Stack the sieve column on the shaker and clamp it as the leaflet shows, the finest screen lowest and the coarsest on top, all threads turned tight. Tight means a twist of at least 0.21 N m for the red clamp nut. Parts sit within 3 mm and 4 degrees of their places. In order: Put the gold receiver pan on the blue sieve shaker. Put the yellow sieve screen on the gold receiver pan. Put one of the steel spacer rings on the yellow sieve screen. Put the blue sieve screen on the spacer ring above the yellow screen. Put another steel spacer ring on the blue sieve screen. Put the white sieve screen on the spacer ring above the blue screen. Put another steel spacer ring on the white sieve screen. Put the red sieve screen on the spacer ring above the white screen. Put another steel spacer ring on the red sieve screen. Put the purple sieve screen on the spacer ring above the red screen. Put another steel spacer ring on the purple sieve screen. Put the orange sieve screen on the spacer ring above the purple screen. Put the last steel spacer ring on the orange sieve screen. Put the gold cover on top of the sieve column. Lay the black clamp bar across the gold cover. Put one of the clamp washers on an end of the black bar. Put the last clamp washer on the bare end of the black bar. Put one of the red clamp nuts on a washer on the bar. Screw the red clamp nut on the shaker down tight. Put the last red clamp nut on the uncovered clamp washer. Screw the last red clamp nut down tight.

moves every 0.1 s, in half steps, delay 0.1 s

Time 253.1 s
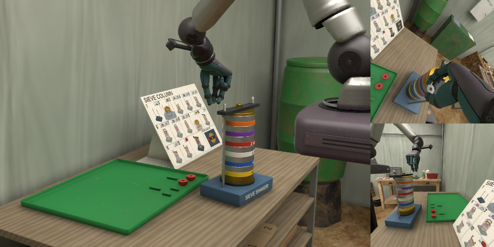C513 R521559588503600500562499578016t515530624i524560625m507562626r490542558l478541553e555448527

R547472455500502497500
R532488466
R518498481
hold
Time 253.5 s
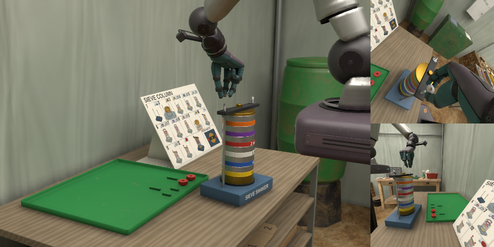C513 R528554581504600500563498578016t515530624i524560626m506562625r490542557l478541552e564443521

hold
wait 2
R503506500502500503500
R501514502504500505500
R501522502508500507500
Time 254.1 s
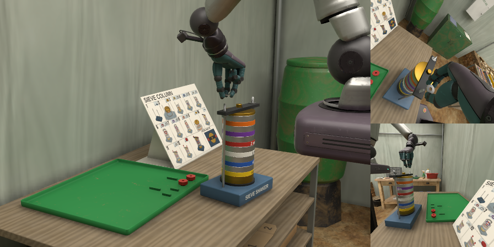C513 R529555581503600500563498578016t515530624i524560626m506562625r490542557l478541552e564443520

R500526503509500508500
R498524501509500508500
R500518500
R502514499
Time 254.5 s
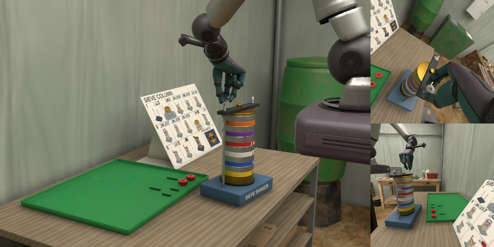C513 R528559581499600505563497578016t515530624i524560626m506562625r490542557l478541552e562443520

R503512500
hold
hold
hold
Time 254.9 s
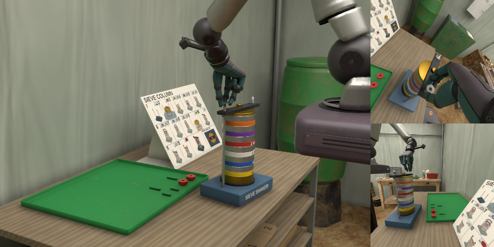C513 R528560581499600505563497578016t515530624i524560626m506562625r490542557l478541552e561444521

hold
R503502500
R503506500
R503510500e494506509
R503514500e493506510
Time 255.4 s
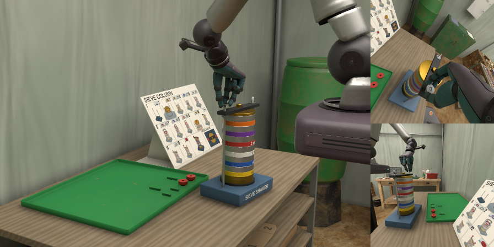C513 R528561581499600505563497578016t515530624i524560626m506562625r490542557l478541552e560444521

R503516500e490508510
R503516500i499496498e489508508
R503512500
Rt501506499i499497499m500497499
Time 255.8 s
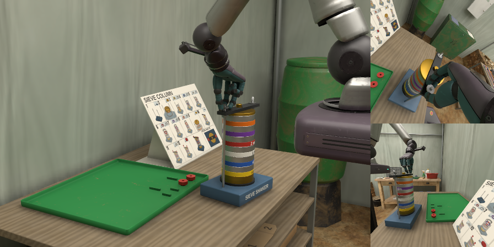C513 R528564581499600505563497578016t515530624i524560625m506562625r490542557l478541552e559445523

Rt500502499i500499500m500499499
Rt500499500i500501501m500501500
Rt500497499i500504500m500504500
Rt500496500i500506500m500506500
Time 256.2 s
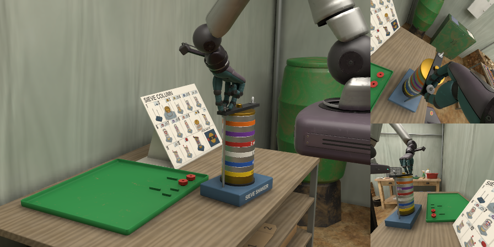C513 R528564581499600505563497578018t515528625i524560626m506563625r490542557l478541552e559445523

Rt500494500i500511499m500508500r500499504l501498502
Rt500498500i500510499l501498503
Rm500505501l501498503
Ri500500501m501503501r500500502l500500504
